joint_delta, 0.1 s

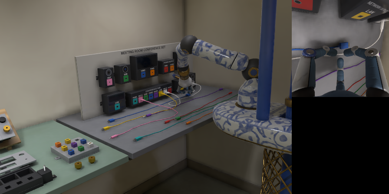R joints -24 65 -55 90 47 24 79, 643 -221 37, 30 -50 -82, -52 -80 30, 19, tips 0 -17 133, 15 9 132, -15 9 133. Torso joints 513. Base. Camera -556 1262 526, 71 -65 -26, -69 -73 -5

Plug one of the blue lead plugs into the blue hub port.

R504514494483500512515500t500500500i500499500m500500500 B500500500
